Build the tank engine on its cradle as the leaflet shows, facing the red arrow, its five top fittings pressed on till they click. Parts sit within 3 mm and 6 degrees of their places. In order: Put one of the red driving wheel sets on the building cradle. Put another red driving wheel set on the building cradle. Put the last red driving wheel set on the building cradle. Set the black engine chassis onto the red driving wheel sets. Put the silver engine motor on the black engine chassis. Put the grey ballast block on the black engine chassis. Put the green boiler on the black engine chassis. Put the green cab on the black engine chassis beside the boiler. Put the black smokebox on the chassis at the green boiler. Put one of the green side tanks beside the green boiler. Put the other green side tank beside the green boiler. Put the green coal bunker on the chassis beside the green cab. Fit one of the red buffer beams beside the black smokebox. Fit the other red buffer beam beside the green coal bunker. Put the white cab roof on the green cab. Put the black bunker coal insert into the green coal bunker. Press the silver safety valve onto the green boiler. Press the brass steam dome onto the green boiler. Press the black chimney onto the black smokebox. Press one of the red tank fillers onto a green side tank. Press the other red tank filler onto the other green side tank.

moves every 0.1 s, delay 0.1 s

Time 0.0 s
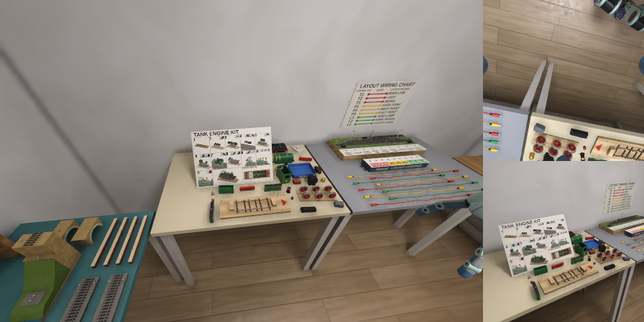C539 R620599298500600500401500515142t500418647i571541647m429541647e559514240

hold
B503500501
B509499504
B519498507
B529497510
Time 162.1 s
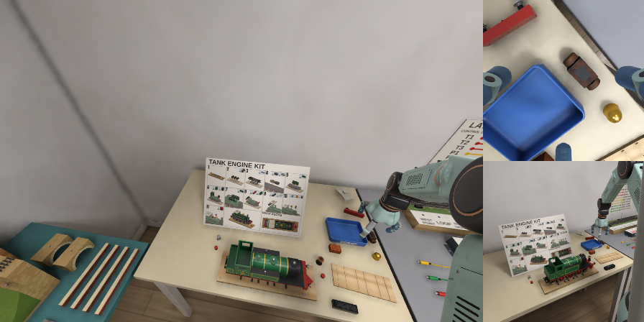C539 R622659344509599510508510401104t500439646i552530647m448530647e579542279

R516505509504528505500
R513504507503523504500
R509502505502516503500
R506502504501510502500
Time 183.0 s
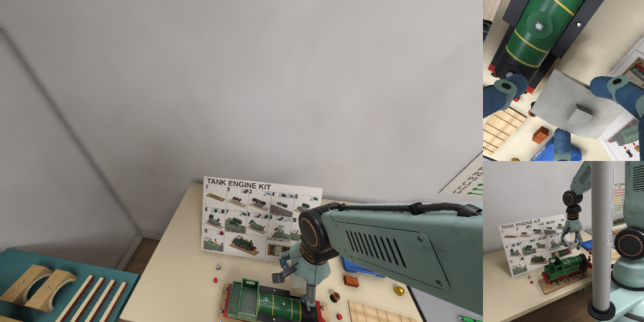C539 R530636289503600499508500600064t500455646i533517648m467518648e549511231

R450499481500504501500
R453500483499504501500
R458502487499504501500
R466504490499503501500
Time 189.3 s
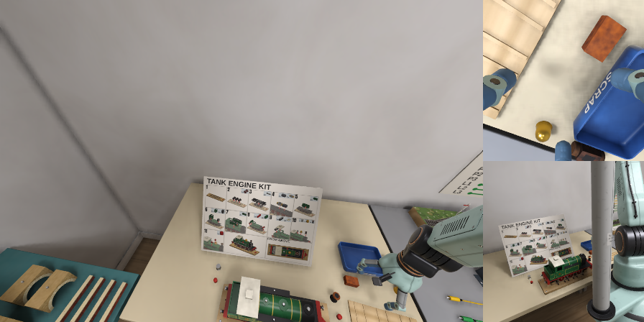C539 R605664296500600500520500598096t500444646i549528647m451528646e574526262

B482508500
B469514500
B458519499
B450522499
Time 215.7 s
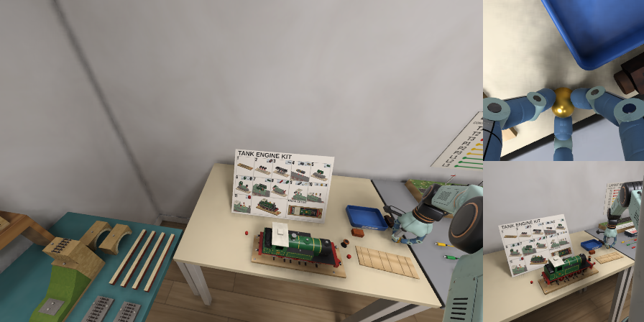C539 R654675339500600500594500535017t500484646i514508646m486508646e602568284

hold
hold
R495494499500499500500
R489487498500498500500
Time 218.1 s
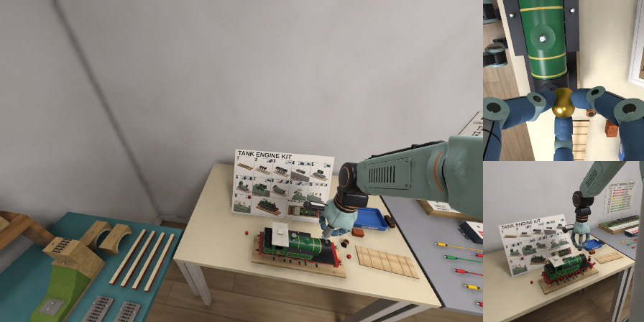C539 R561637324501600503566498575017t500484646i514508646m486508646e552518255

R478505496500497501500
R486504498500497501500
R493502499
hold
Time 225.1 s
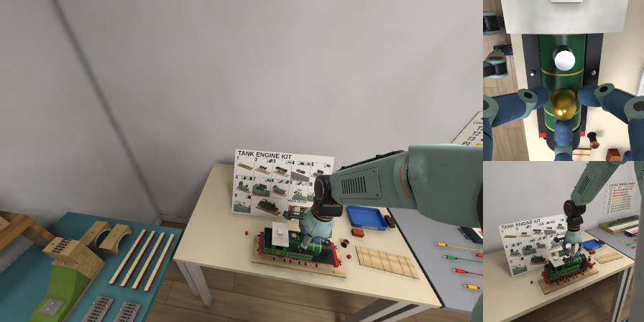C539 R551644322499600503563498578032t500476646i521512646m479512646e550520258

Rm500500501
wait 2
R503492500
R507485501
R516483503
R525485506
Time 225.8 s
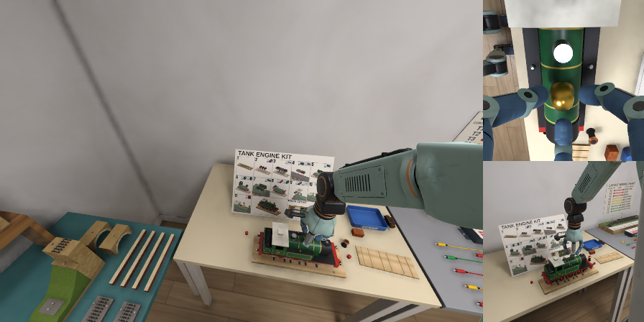C539 R553640323499600504563498578033t500476646i521512647m479512647e551518255

R535493508499501500500
R543501510498501499500
R546510510
R543517509
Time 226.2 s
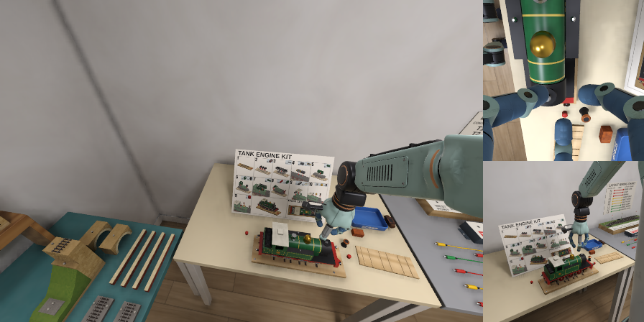C539 R567637326499600502563499577033t500476646i521512647m479512647e555520258

R540526509499500499500
R537534508
R534537507
R530535507
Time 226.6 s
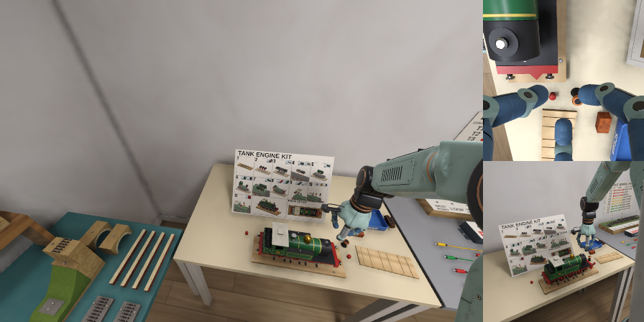C539 R587651330500600500563500577033t500476646i521512647m479512647e565529271

R525530506500500499500
R520525504
R514518503
R508512502500500500500
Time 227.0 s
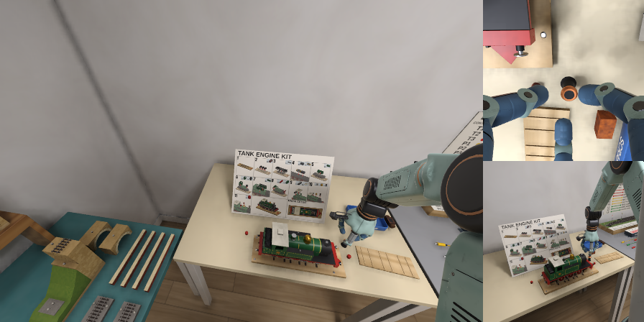C539 R597663333500600500563500577033t500476646i521512647m479512647e571537278

R504506501
hold
hold
hold
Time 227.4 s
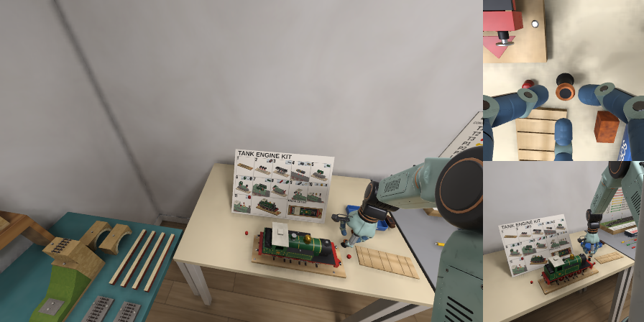C539 R599665333500600500563500577033t500476646i521512647m479512647e572538279

R499504501
R499509502
R499512502
R499513501
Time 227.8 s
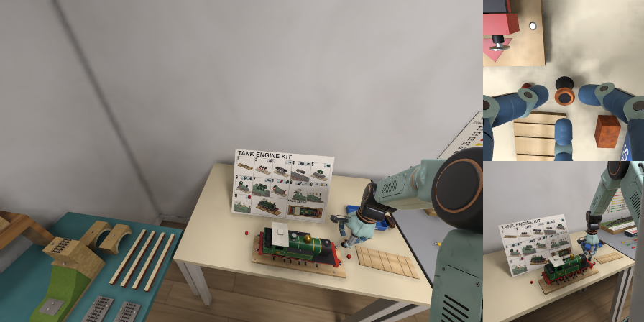C539 R598668333500600500563500577033t500476646i521512647m479512647e573540280

R500513500
R500511500
R500508501
R500506500
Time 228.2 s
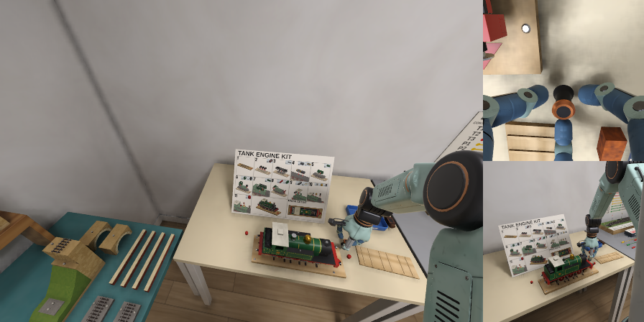C539 R598673334500600500563500577033t500476646i521512647m479512647e574543283

hold
hold
hold
Rt500504501i495497500m505497500
hold
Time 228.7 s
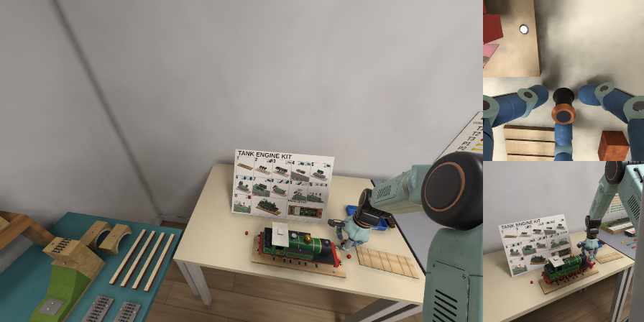C539 R598674334500600500563500577031t500476646i520512647m480512647e574544284

Rt500505500i495497500m505497500
Rt500506500i495497500m505497500
Rt500506500i495497500m505497500
Rt500505500i495497500m505497500
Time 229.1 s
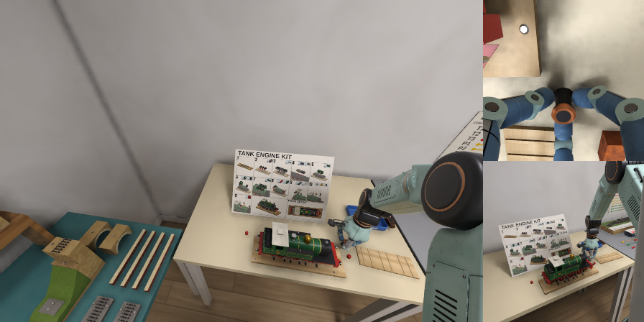C539 R598674334500600500563500577017t500483647i514508647m486508647e574544284

Rt500506500i495497500m505497500
Rt500502499i498499499m502499499
Rt500505497i493496496m507496496
Rt500509495i488493492m512493492
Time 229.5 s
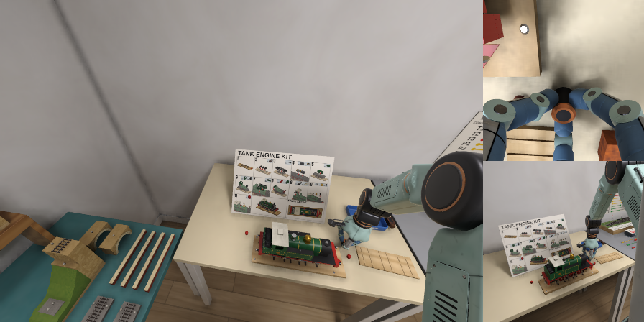C539 R598674334500600500563500577012t500486647i512507647m488507647e574543284

Rt500511494i485491491m515492491
Ri486492492
Ri487492492m514493492
R499499500
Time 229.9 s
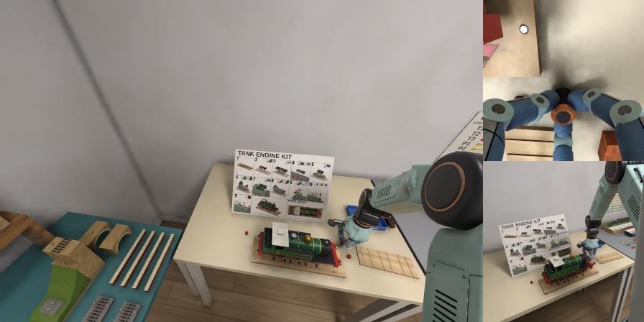C539 R598674334500600500563500577010t500487646i511507646m489506646e574544284

R497494499500499500500
R494487498500497500500
R488478495500494500500
R482470492500491500500
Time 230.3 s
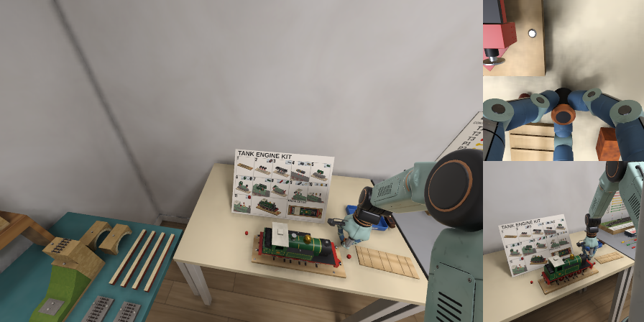C539 R596670333500600500561500579010t500487646i511507646m489506646e573541282

R477464490499489499500
R474460490499487499500
R472459489499486500500
R472459488499486501500
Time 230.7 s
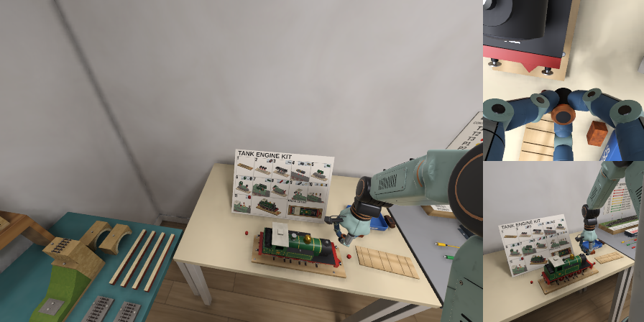C539 R584651328501600500543499590010t500487646i511507646m489506646e563527269

R472465488498486501500
R472473489498486500500
R475483491499488500500
R480492492499490500500
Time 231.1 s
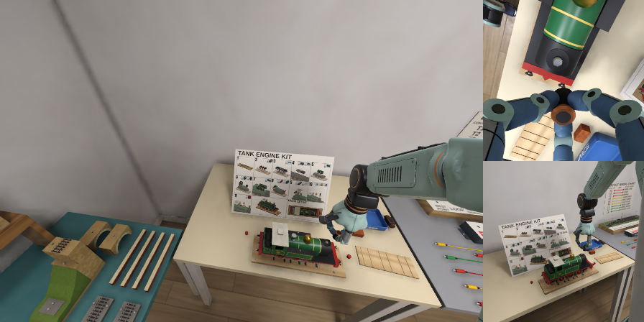C539 R574640324502600499526501597010t500487646i511507646m489506646e557521260

R486497495499492501500
R490500496499495501500
R494501498500497500500
R498500500500499500500
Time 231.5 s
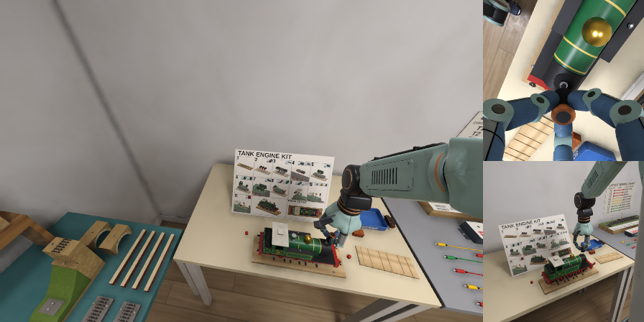C539 R568639321502600498515501599010t500487646i511507646m489506646e554519256

R500500500
hold
hold
R499501499
R497503499501500501500
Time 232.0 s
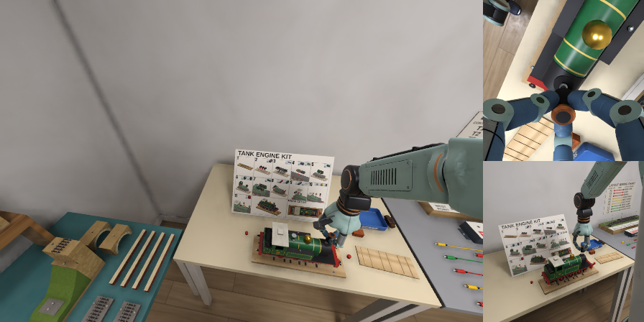C539 R568639321501600498516502599010t500487646i511507646m489506646e554519256

R497504499
R498505499501500501500
R499505499
R500505500
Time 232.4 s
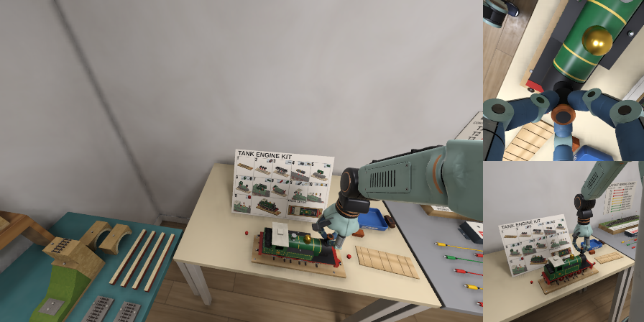C539 R566641321500600499516501599010t500487646i511507646m489506646e554519257

R500505500
R499504500
R500504500
R500504500
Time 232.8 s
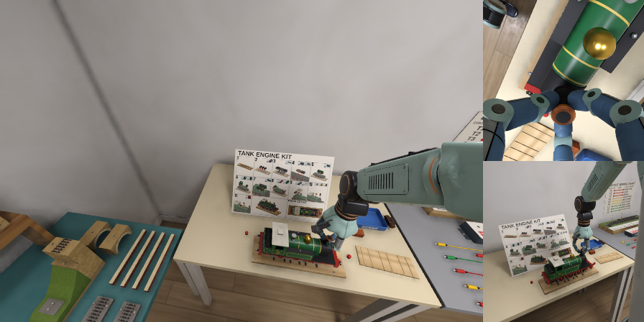C539 R566642321500600500516500599010t500487646i511507646m489506646e555520258

R500504500
R500505500
R500503500
R500500500
R500500500
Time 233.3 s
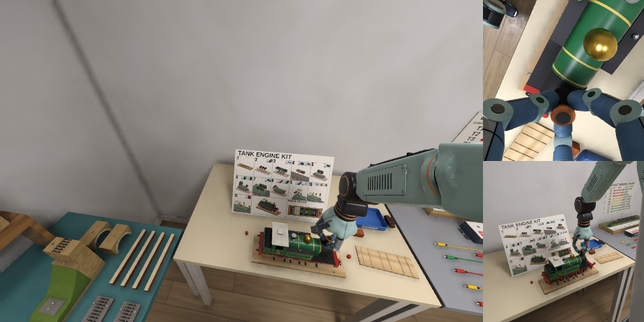C539 R566643321500600500516500599010t500487646i511506646m489506646e555520258

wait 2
Rt500496499i503502500m497502500
Rt500495501
Rt500490503i503502500m497502500
Rt500490503i503502500m497502500
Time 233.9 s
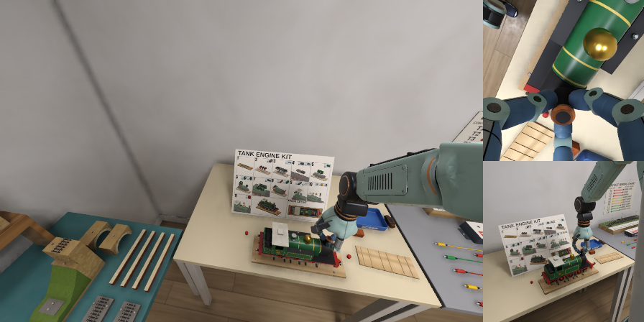C539 R566643321500600500516500599016t500483646i513508646m486507646e555520258

Rt500490503i503502500m497502500
Rt500490502i504502500m496502500
Rt500490502i504502501m496503501
Rt500489502
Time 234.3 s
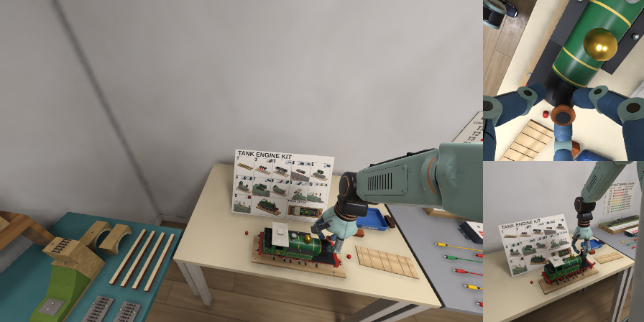C539 R566643321500600500516500599031t500470650i517510646m483510646e555520258

Rt500489501m498501500
Rt500489501
Rt500489500
Rt500489500
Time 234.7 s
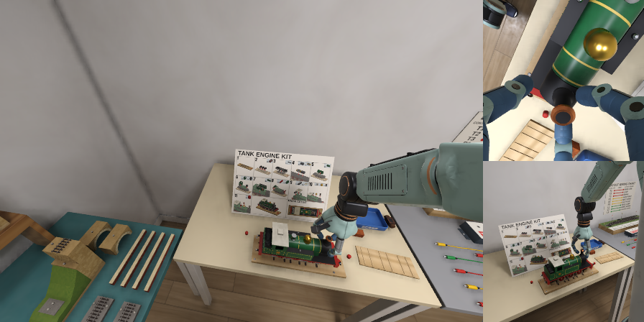C539 R566643321500600500516500599042t500458651i519511647m481511646e555520258

R500499500t500489500
R500492500t500489499
R500485500t500489499
R500483500t500489498
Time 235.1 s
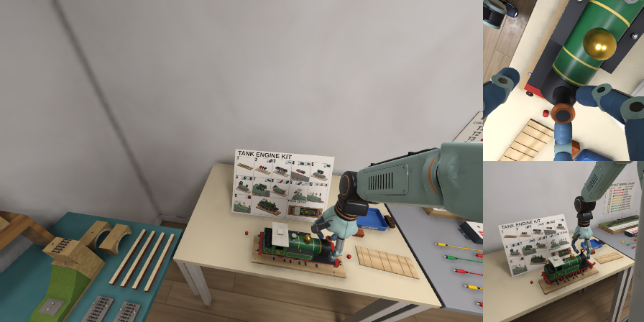C539 R566640320500600500516500599052t500442651i519511647m480511646e554519256

R500485500t500489498
R500491500t500489498
Rt500489497
Rt500490497
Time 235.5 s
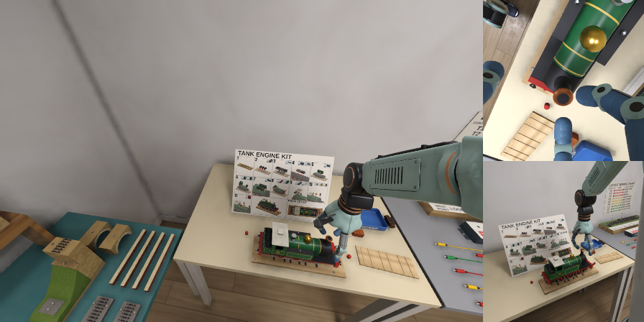C539 R566635321500600500516500599062t500428649i519511647m480511646e554518253

hold
Ri499499500m502499500
hold
hold
